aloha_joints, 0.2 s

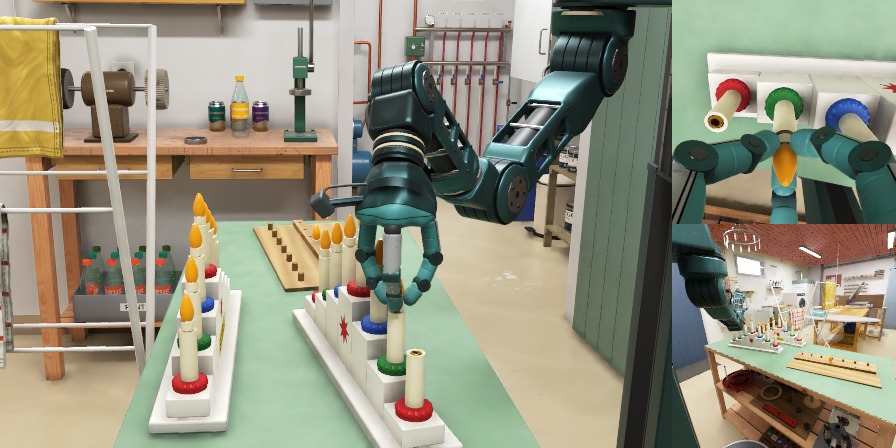R joints -55 54 79 20 -98 159, 372 487 166, -3 -2 -100, -7 -100 2, 12, tips 0 -13 152, 12 7 152, -13 8 153. Torso joints 601. Base. Camera 344 1350 479, 11 -96 -25, -99 -12 1
[-0.962, 0.951, 1.371, 0.349, -1.719, 2.770, 0.08, 0.000, -0.013, 0.152, 0.012, 0.007, 0.152, -0.013, 0.008, 0.153, 0.601, 0.000, 0.000, 0.000]

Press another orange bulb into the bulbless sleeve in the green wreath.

[-0.962, 0.975, 1.375, 0.351, -1.746, 2.780, 0.09, 0.000, -0.015, 0.151, 0.013, 0.008, 0.151, -0.014, 0.008, 0.152, 0.601, 0.000, 0.000, 0.000]
